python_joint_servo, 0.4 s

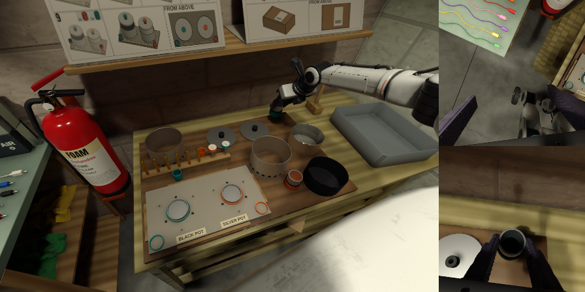R joints 81 63 -99 60 88 -39 11, 641 -567 860, 57 -10 -82, -17 -99 1, 45. L joints 146 68 -112 106 -62 113 -115, 350 360 1158, 0 0 -100, 42 -91 0, 128. Torso joints 360. Base. Head -26 47. Camera 142 -35 1329, 61 -30 -73, -44 -90 0
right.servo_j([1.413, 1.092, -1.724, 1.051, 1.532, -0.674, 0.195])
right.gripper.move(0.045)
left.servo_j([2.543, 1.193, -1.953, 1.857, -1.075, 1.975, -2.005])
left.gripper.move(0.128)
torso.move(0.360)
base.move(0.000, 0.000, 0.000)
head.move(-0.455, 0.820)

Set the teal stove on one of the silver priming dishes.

right.servo_j([1.526, 1.223, -1.734, 1.501, 1.222, -0.833, 0.615])
right.gripper.move(0.041)
